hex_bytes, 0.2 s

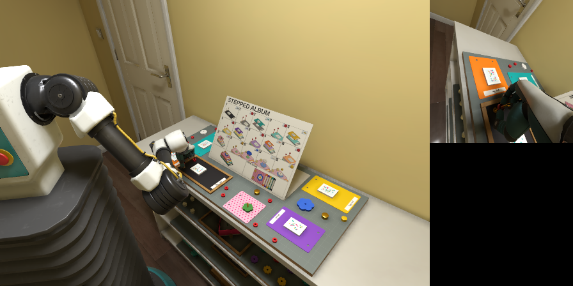R -200 723 926, 0 100 0, 3 0 100, 4, tips 18 33 107, 19 59 107, 6 45 65, -10 42 58, -22 41 52. Base. Camera 1558, -5 56 83, 100 8 0

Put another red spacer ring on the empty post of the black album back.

8017FC840800800800FED800800800800800800800800800800800800800800800800800800
